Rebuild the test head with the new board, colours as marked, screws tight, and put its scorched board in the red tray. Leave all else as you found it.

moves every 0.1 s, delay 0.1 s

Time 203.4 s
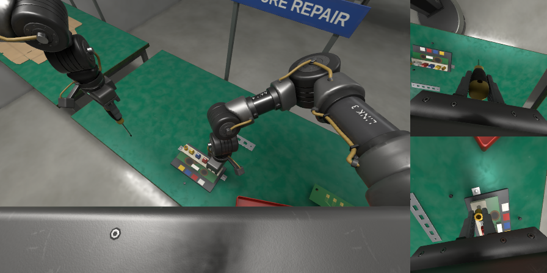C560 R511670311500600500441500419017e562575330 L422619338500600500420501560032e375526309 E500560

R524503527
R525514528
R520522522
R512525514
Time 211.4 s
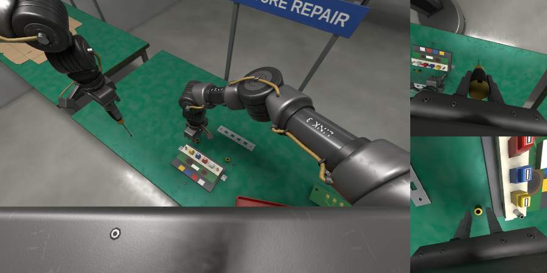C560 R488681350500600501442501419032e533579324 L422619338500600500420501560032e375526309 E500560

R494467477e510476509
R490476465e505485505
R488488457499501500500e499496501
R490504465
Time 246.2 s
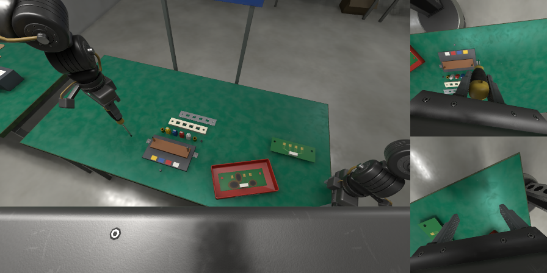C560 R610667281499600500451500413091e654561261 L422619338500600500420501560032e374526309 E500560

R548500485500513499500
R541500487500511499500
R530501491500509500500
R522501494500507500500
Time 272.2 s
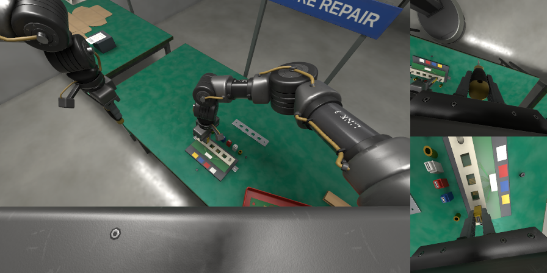C560 R499674345501600500433501426015e550579328 L422619338500600500420500560032e375526309 E500560

R500506500
R500506500
R500506500
R500506500
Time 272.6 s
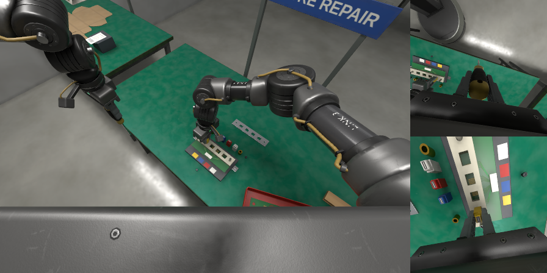C560 R499677345501600500433501426015e550581327 L422619338500600500420500560032e375526309 E500560

R500505500500500501500
hold
R500500500500500500500
hold
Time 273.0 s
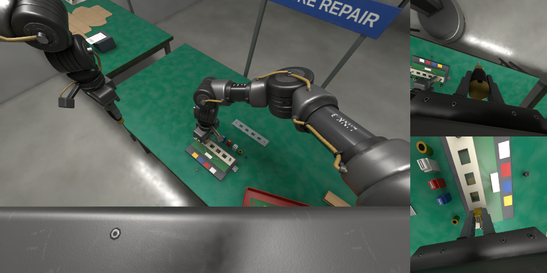C560 R499678345500600500433500426015e550582327 L422619338500600500420500560032e375526309 E500560

hold
hold
hold
R500500499500500500515
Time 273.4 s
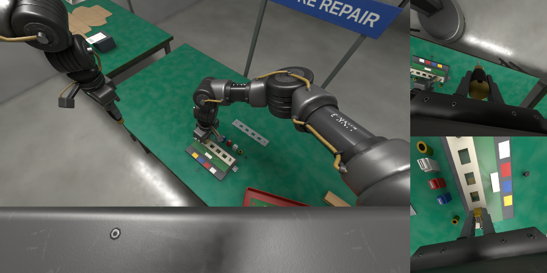C560 R499678345501600500433500426015e549582327 L422619338500600500420501560032e375526309 E500560

hold
hold
hold
R500496500
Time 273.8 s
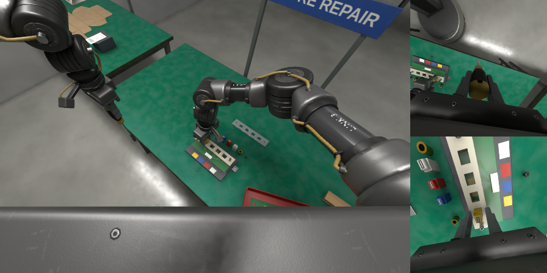C560 R499678345501600500433500426030e549582326 L422619338500600500420500560032e375526309 E500560

R501489500
R502479501
R503470501
R511469504e516476508
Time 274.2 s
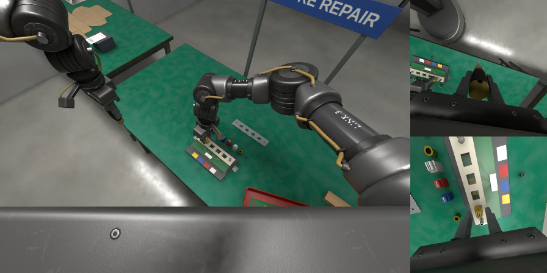C560 R499673345500600500433500426030e551579327 L422619338500600500420501560032e375526309 E500560

R530484509e528482507
R543501513e535492504
R543511513e535502500
R534514510
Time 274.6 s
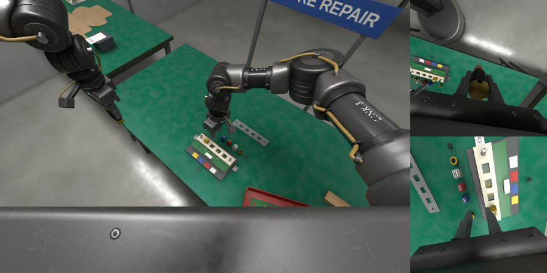C560 R512668349501600500433501426030e561573330 L422619338500600500420501560032e375526309 E500560

R520518506
R509518503
R502514501
R500509500
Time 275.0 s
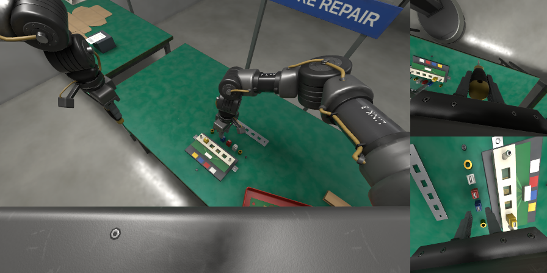C560 R519674351500600500433500426030e567576329 L422618338500600500420500560032e375526309 E500560

hold
R501501500
hold
hold
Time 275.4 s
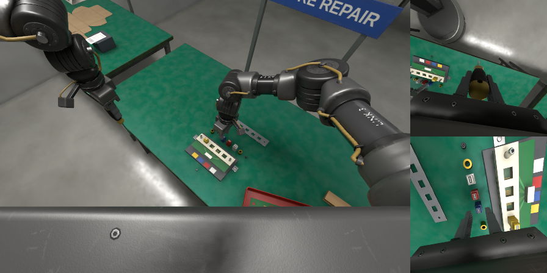C560 R519676351501600500433500426030e567578329 L422618338500600500420500560032e374526309 E500560

R500506499
R501514499500501501500
R501519499
R501518499
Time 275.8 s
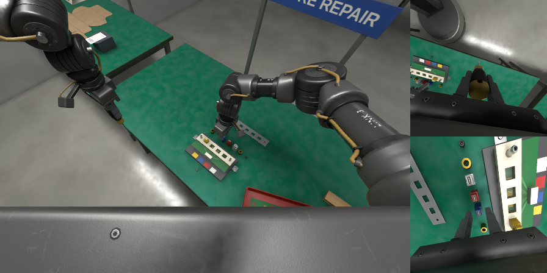C560 R520680351500600500432500426030e567580328 L422618338500600500420501560032e375526309 E500560

R500513500
R500508500
hold
hold
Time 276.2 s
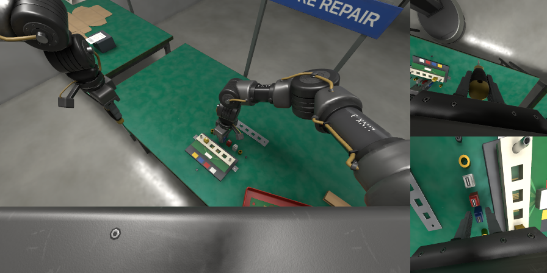C560 R520685351500600500432500427030e566583327 L422618338500600500420500560032e375526309 E500560

R500500500500500500480
hold
hold
hold
hold
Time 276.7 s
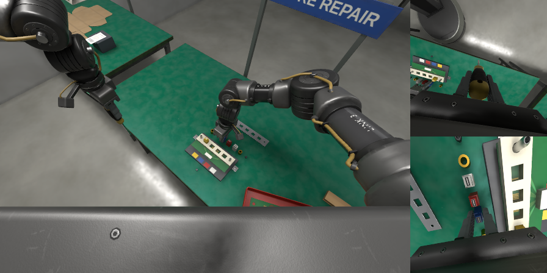C560 R519685351500600500432500427016e565584327 L422618338500600500420500560032e375526309 E500560

hold
R501500500500500500494
R501500500500500500504
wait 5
R500491499
R499481499
R495472496
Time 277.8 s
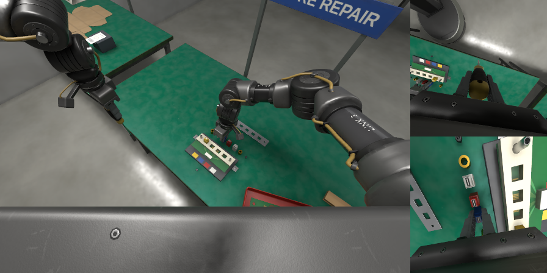C560 R520684351500600500432500426015e566583327 L422618338500600500420501560032e375526309 E500560

R490470490e501481506
R480477482
R472488475
R471497475
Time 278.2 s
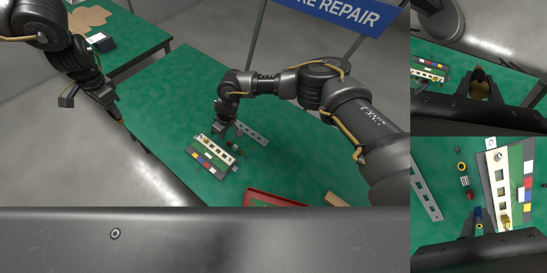C560 R515673347500600500432500427015e566577329 L422618338500600500420500560032e374526309 E500560

R478501480
R487504488
R494506494
R499505498
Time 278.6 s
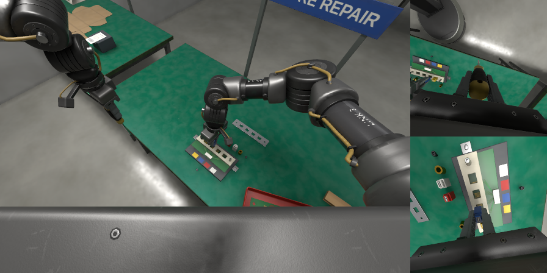C560 R506673339500600500432500426015e560579329 L423618338500600500420501560032e375526309 E500560

hold
hold
hold
R500500500
R500502500
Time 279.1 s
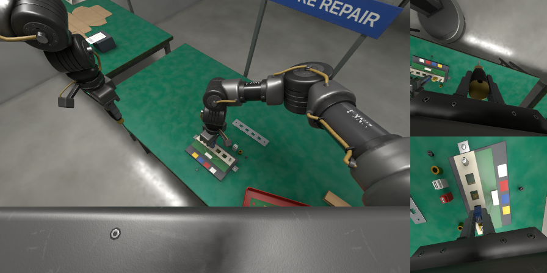C560 R506674339500600500432500427015e559580328 L422618338500600500420500560032e375526309 E500560

R501504500501499500500
R501506499
R501506499
R500506500
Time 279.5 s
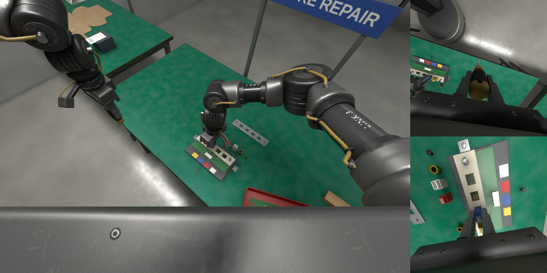C560 R506676339500600501433500426015e559580328 L422618338500600500420500560032e375526309 E500560

R500505500
R500506500
hold
hold
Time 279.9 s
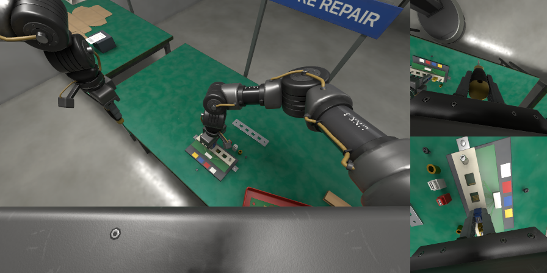C560 R506678339500600501433500426015e559582327 L422618338500600500420500560032e375526309 E500560

R500500500
hold
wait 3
R500500500500500500515
hold
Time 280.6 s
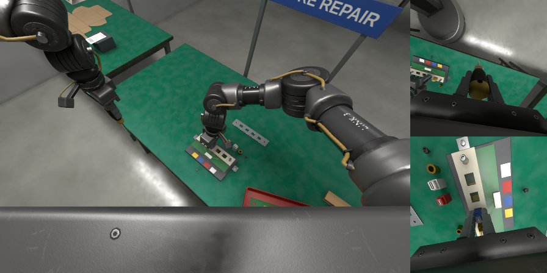C560 R506678339500600501433500426015e559582327 L422618338500600500420500560032e375526309 E500560

hold
hold
R500495499
R500487499
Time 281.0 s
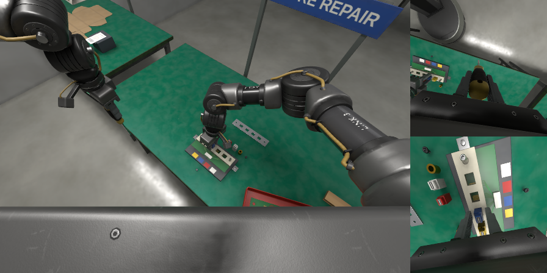C560 R506678339500600501433500426030e559582327 L422618338500600500420500560032e375526309 E500560

R502477500
R504468501e506473508
R515472506e514471508
R533488511e529482504
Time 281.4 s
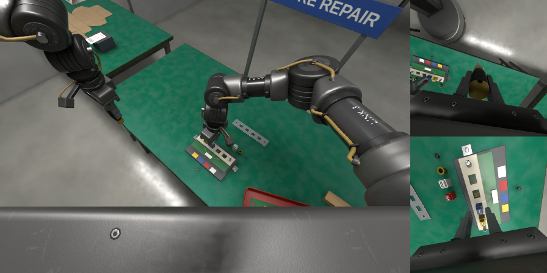C560 R507668339500600501433501426030e561576329 L422618338500600500420501560032e375526309 E500560

R544504513e535495500
R542511513499500500500
R531515510
R518519506
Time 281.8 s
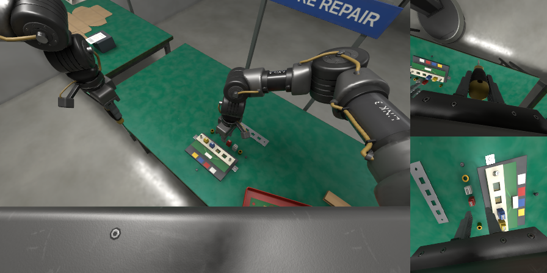C560 R522669344500600500433500426030e573572330 L422618338500600500420500560032e374526309 E500560

R507517503
R502514500
R500508500
hold
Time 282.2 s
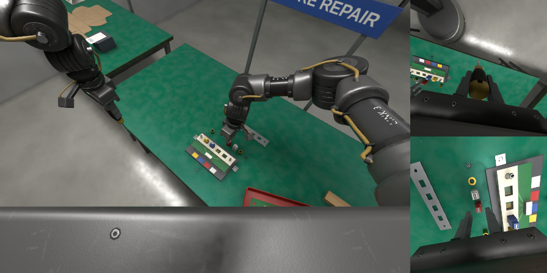C560 R526676345500600500433500426030e576576328 L422618338500600500420501560032e375526309 E500560

hold
hold
hold
R500507500500501500500
R501514500
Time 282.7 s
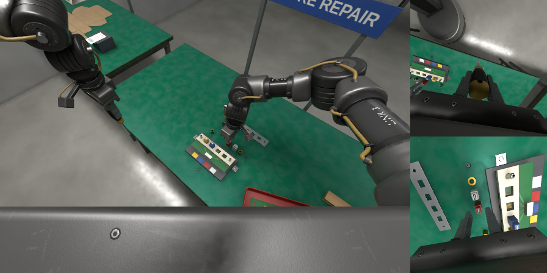C560 R526676345500600500433500426030e575576328 L422618338500600500420500560032e375526309 E500560

R501518499
R500517500
R500514500
R500508500
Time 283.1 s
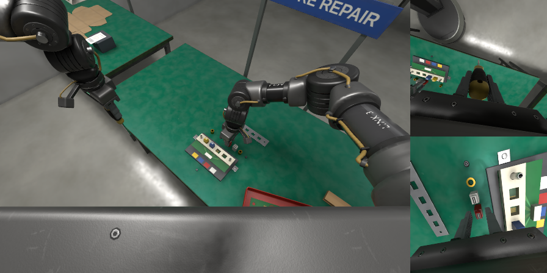C560 R526683345500600500432500427030e574581327 L422618338500600500420500560032e374526309 E500560

R500503500
hold
hold
R500500499500500500480
hold
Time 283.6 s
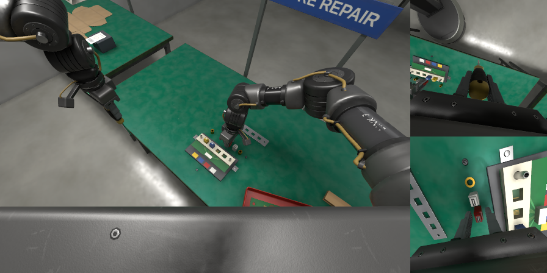C560 R526685345500600500432500426030e573582327 L422618338500600500420500560032e375526309 E500560

hold
hold
hold
R500500500500500500494
R500500500500500500504
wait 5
R501491500
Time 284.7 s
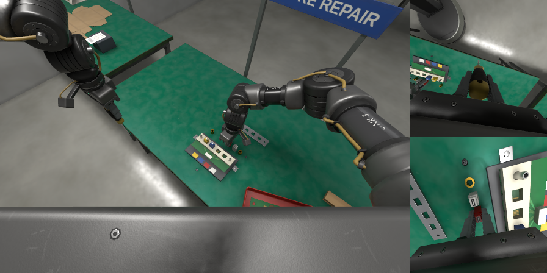C560 R526685345500600500432500426015e573582327 L422618338500600500420500560032e375526309 E500560

R500481499
R496472496e503480506
R490470491
R481477482
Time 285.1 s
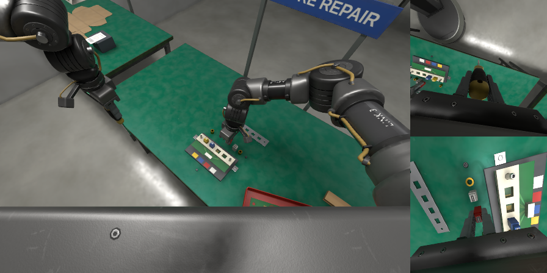C560 R525676344500600500432500427015e575578328 L422618338500600499420500560032e374526309 E500560

R473488475
R472497475
R477501479
R487504488
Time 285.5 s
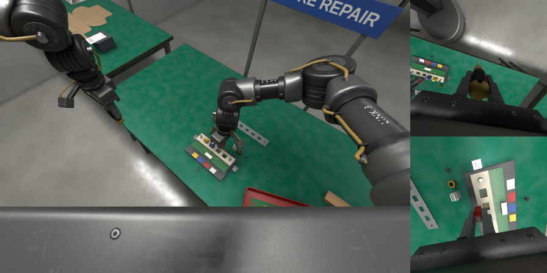C560 R515672335500600500432500426015e570576329 L422618338500600500420501560032e375526309 E500560

R495506494
R499505498
hold
hold
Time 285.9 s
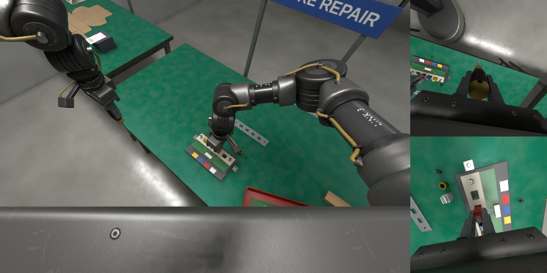C560 R512674333500600500432500426015e566578329 L422618338500600500420500560032e374526309 E500560

hold
R500501500
R500503500
R500505500
R501506500
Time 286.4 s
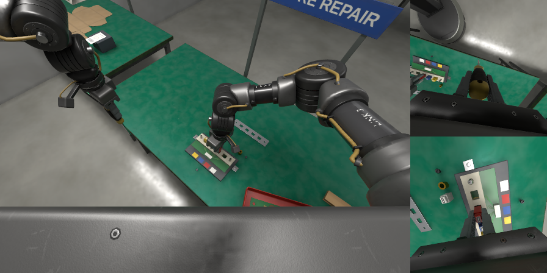C560 R512675333500600500432500426015e566579328 L422618338500600500420500560032e375526309 E500560

R500506499
R500506499
R500506500
R501505500
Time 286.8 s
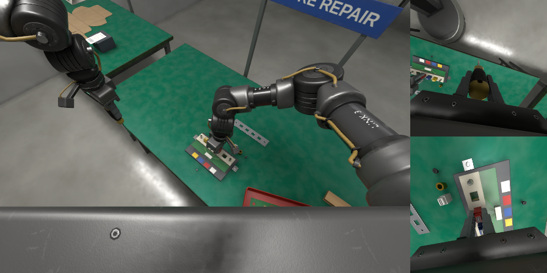C560 R512677333500600500432500426015e566580328 L422618338500600500420500560032e375526309 E500560

hold
hold
R500500500
hold
hold
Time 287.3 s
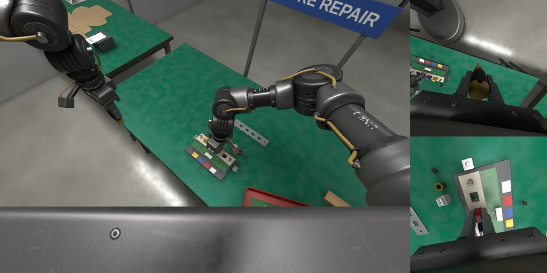C560 R512678333500600500432500426015e566581328 L422618338500600500420500560032e375526309 E500560

hold
R500500500500500500515
hold
hold
hold
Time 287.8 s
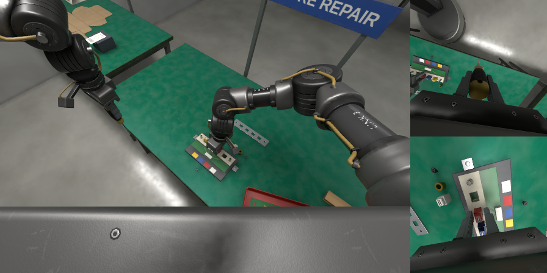C560 R512678333500600500432500426030e566581328 L422618338500600500420500560032e375526309 E500560

R501498500
R501492500
R501483500
R502473501
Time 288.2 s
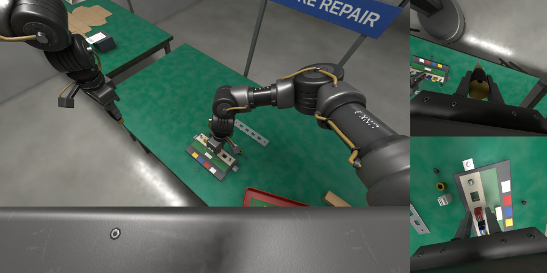C560 R512676333500600500432500426030e566580328 L422618338500600500420500560032e375526309 E500560

R509469502e511475506
R526481508500499500500e524477504
R541497513
R543509514
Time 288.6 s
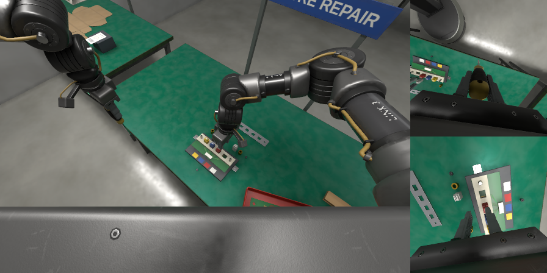C560 R520667335500600500433501426030e572572330 L423618338500600500420501560032e375525309 E500560

R536512512
R523517507
R511518503
R503516501
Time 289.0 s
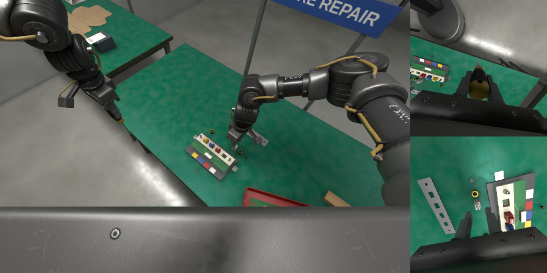C560 R532672339500600500433500426030e583573328 L422618338500600500420500560032e374525309 E500560

R501510501
R500505500
hold
hold
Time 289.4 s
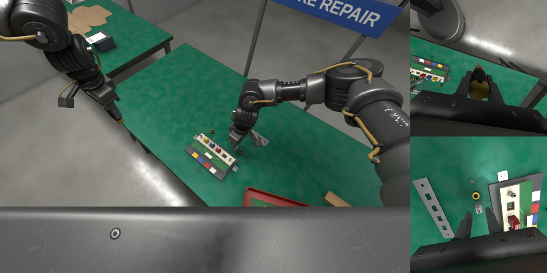C560 R532676339500600500433500426030e583576327 L422618338500600500420500560032e375525309 E500560

hold
R500501500
R500507501
R500513501
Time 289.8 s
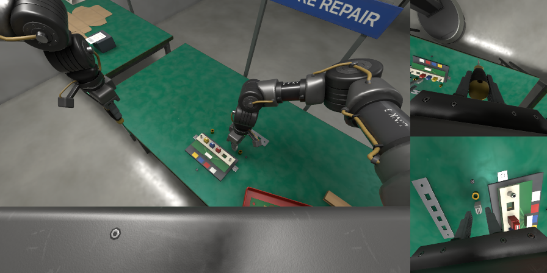C560 R533677340500600500433500426030e583576327 L422618338500600500420501560032e375525309 E500560

R500517500
R500517500
R500513499e498506498
R500508500e499502499
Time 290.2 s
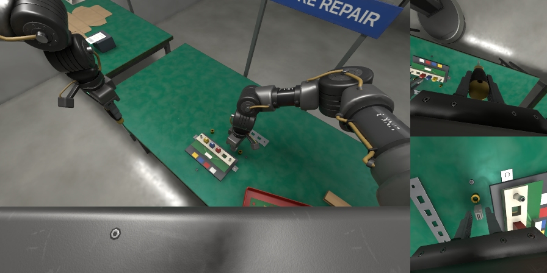C560 R532683340500600500433500426030e582581326 L422618338500600500420500560032e374525309 E500560

Re499500500
hold
hold
R500500499500500500480
hold
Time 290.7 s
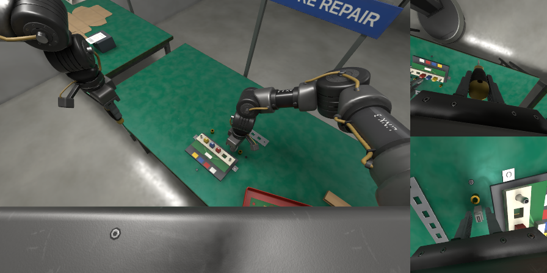C560 R532685340500600500433500426030e581581326 L422618338500600500420500560032e375526309 E500560

hold
hold
hold
hold
R500500500500500500494
R500500500500500500504
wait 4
R500491500
